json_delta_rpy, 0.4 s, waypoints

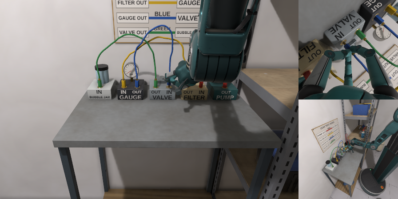R 468 -344 85, 82 -19 -54, 56 6 83, 1, tips 0 1 147, 11 7 153, -11 6 152. Base. Camera -38 253 384, 66 -61 -45, -68 -73 0

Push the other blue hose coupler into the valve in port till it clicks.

{"arm": {"position": {"x": -0.3, "y": 0.3, "z": -11.0}, "rotation": {"roll": 0.4, "pitch": 0.1, "yaw": 0.1}, "grip": 0.00, "thumb": {"thumb_x": 0.0, "thumb_y": 3.6, "thumb_z": -2.6}, "index": {"index_x": -18.4, "index_y": -11.0, "index_z": -12.5}, "middle": {"middle_x": 18.5, "middle_y": -10.5, "middle_z": -11.5}}, "base": {"forward": 0.3, "left": 0.0, "turn_left": 0.0}}
